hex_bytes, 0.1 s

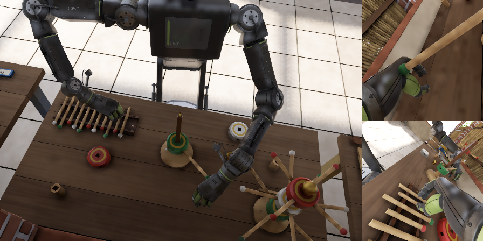R -237 1002 634, 17 98 -4, 97 -18 -17, 14, tips 15 32 124, 24 61 125, 7 62 125, -10 40 66, -21 39 60. L 133 1023 279, -11 96 -28, 84 24 50, 30, tips 15 -24 124, 23 -70 126, 7 -69 125, -10 -40 66, -21 -39 60. Base. Camera 1073, 4 85 52, 100 -5 0

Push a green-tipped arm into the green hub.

8047D580C800800800D978008008008008008008008008008008008008008008007E67FE7FC800800800B00800800800800800800800800800800800800800800800800800800
